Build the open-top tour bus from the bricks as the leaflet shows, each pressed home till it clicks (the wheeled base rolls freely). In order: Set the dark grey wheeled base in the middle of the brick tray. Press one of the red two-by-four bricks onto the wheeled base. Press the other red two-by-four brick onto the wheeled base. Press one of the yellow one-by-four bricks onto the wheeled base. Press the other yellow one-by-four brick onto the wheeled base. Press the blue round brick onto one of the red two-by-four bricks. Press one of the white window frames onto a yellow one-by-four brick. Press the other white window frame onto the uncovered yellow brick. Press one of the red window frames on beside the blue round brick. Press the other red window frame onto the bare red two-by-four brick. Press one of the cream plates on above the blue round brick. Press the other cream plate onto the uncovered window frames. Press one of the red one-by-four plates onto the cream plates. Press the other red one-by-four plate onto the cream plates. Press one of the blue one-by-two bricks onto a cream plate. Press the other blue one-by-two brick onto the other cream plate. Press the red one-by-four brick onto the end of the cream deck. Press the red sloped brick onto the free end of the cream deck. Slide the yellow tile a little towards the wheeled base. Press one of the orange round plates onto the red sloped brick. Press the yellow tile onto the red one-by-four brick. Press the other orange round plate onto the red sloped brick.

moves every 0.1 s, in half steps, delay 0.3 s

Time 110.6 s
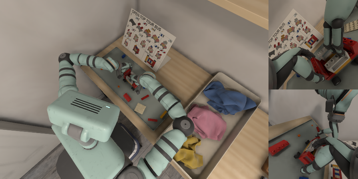C567 R494695340500600500432500573070t513497604i520580605m505580606e548644261 L479697365501600500426501433058t513497604i520427605m505426605e387657363

hold
L501494498
L501488498
Ri500501500
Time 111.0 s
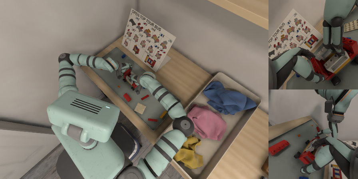C567 R494695339500600500432500574071t513497604i520580605m506581605e548644261 L479698365501600500426501433058t513497604i520427605m505426605e387657363

hold
Rm500500501
hold
L499496497
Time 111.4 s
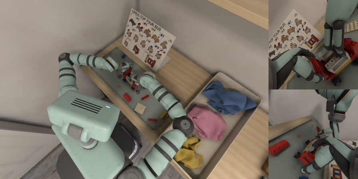C567 R494695340500600500432500573071t513497604i520580605m506581605e548644261 L479697366501600500426501433058t513497604i520427605m505426605e387656364

hold
Rm499499500
L497498497
L497500497500498500500
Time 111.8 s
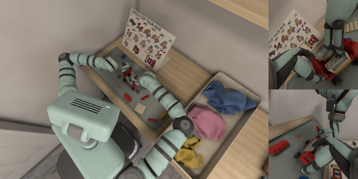C567 R494695340500600500432500573071t513497604i520581605m506581605e548644261 L479697365501600500426501433058t513497604i520427605m505426605e387656364

L499504497
L499504497
Rm501500500
L501500498
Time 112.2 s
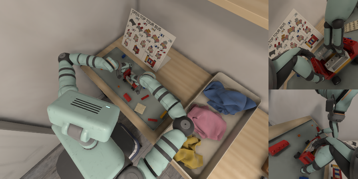C567 R494695340500600500432500573071t513497604i520581605m505580605e548644261 L478697365501600500427501432058t513497604i520427605m505426605e387656363

hold
hold
L499492497
L499486497
